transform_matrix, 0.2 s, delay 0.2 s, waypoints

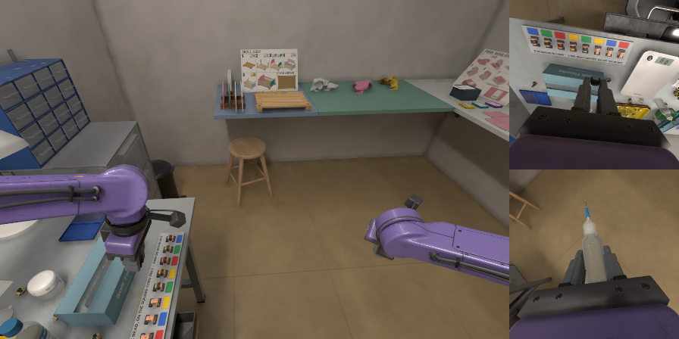R 499 -368 146, 49 -35 -80, -57 -82 0, 34. L 449 231 200, 1 20 -98, -100 5 0, 17. Base. Camera 137 -6 670, 80 -6 -60, -7 -100 0
right matrix: 0.655 -0.573 0.493 0.499 -0.457 -0.820 -0.346 -0.368 0.602 0.001 -0.798 0.146; gripper: 0.034
left matrix: -0.046 -0.999 0.006 0.449 -0.979 0.046 0.199 0.231 -0.199 0.003 -0.980 0.200; gripper: 0.017
base: 0.000 0.000 0.000

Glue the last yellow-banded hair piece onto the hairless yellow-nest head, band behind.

right matrix: 0.657 -0.574 0.488 0.499 -0.459 -0.819 -0.345 -0.368 0.598 0.003 -0.802 0.147; gripper: 0.033
left matrix: -0.060 -0.998 0.014 0.449 -0.979 0.062 0.196 0.231 -0.196 -0.002 -0.981 0.100; gripper: 0.013
base: 0.000 0.000 0.001
